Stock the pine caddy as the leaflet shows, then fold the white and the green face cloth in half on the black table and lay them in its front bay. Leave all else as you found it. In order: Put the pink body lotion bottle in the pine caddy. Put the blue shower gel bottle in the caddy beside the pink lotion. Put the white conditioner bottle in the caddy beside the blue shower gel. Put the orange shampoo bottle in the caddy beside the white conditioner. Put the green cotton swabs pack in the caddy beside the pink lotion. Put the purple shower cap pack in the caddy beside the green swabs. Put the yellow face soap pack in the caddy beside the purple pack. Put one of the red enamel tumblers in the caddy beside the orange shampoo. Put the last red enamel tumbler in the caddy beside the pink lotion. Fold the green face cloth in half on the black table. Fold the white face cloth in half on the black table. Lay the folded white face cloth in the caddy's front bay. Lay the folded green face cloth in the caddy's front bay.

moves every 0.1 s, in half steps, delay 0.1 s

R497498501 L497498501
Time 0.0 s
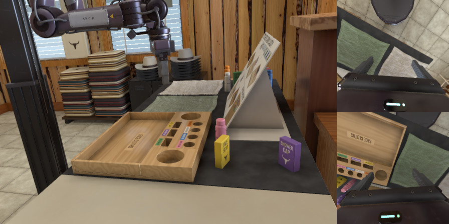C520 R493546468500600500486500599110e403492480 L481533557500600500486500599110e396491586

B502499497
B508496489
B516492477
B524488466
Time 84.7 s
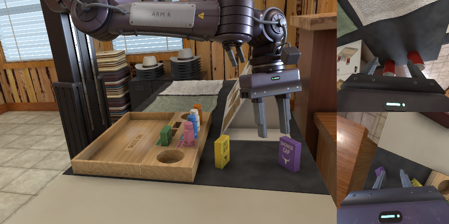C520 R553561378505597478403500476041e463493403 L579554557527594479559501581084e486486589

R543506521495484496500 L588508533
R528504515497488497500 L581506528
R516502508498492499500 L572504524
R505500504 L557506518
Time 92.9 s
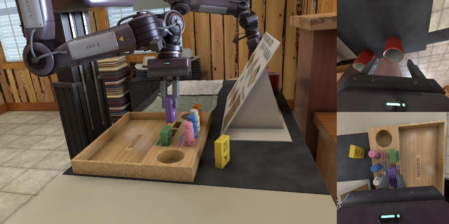C520 R497556421493596475403500526018e415515432 L608559566528594480558500582084e515481580

R497524501
R498522499
R496518499
R496510499
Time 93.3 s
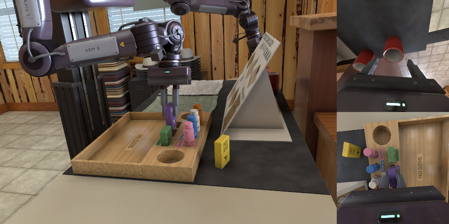C520 R496562422493597475403500526018e414515429 L608559566528594480558500582084e515481580

hold
hold
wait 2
R500500500
R502500501
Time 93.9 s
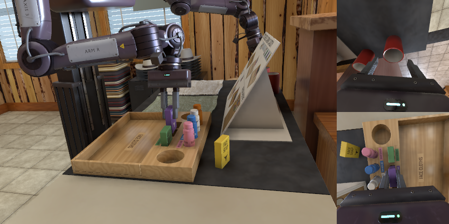C520 R496563422493597475403500526018e414515428 L608559566528594480558500582084e515481580

R503500499
hold
hold
hold
R497504501
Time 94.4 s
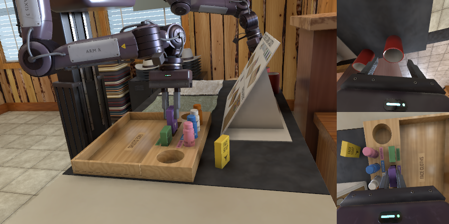C520 R497564422493597475403500526018e415515428 L608559566528594480558500582084e515481580

R497510501
R498510499
R496510499
R496510499
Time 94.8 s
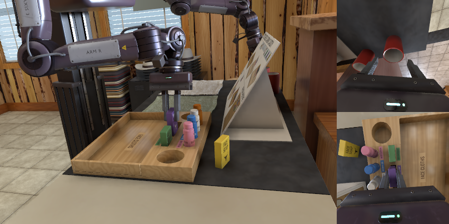C520 R497565422493597475403500526018e415515426 L608559566528594480558500582084e515481580

R496514499
hold
hold
hold
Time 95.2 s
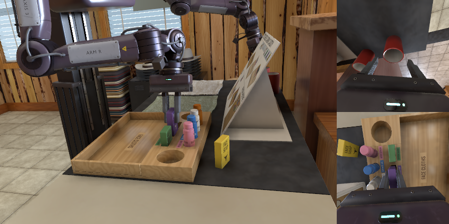C520 R497566422493597475403500526018e415515426 L608559566528594480558500582084e515481580

R496500499
R496496499
R496492500
R494492500
R494498500
R496502500
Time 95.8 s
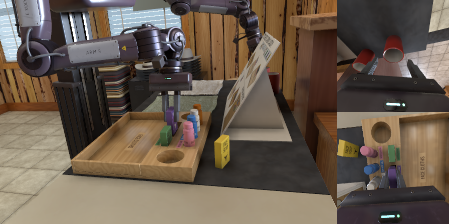C520 R497565422493597475403500526018e415515426 L608559566528594480558500582084e515481580

R496504499
R498506499
R498506499
R498506499
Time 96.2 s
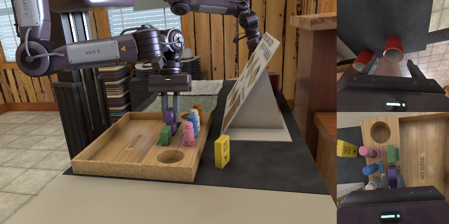C520 R497567422493597475403500526018e415515425 L608559566528594480558500582084e515481580

hold
hold
hold
R496502500
R496506500
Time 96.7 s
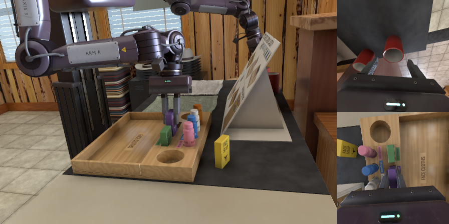C520 R497567422493597475403500526018e415515425 L608559566528594480558500582084e515481580

R498508499 L496498499
R499506497
hold
R498500499
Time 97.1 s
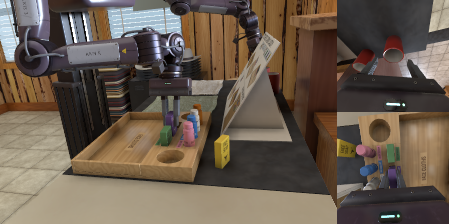C520 R496569422493597475403499526018e415515424 L608559566528594480558500582084e515481580

hold
hold
R498506499
R496512499
R496514499
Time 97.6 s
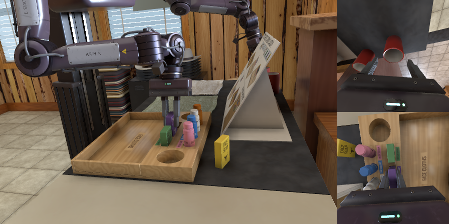C520 R497570422493597475403500526018e415515423 L608559566528594480558500582084e515481580

R498514499
R498512499
R497510501
R497506501
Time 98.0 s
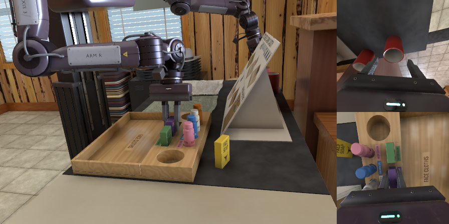C520 R496573422493597475403500526018e415514421 L608559566528594480558500582084e515481580

hold
hold
R498500499500500500516
hold
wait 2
